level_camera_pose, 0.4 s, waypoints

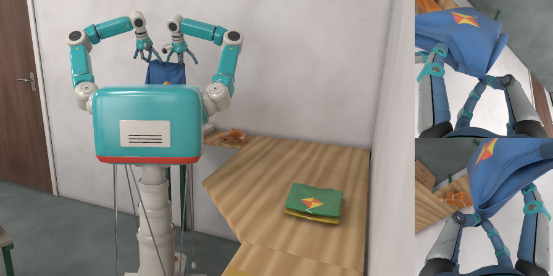R -131 117 1785, 9 88 46, 9 -46 88, 0, tips 0 -9 122, 76 0 121, 0 3 119, -75 0 122. L -303 102 1790, 11 88 46, -41 46 -79, 0, tips 0 8 121, 75 0 122, 0 -4 119, -83 0 119. Base. Camera 564, 0 28 96, 100 0 0
R467529696509588546509454588000t500500500i500500500m500500500r500500500 L424525697511588546459546421000t500500500i500500500m500500500r500500500 B500500500

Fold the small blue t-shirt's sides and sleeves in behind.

R468529696509588546508453588000t500523482m500473476r499500500 L425525697511588545459546421000t500478483m500527476r498500499 B507504441
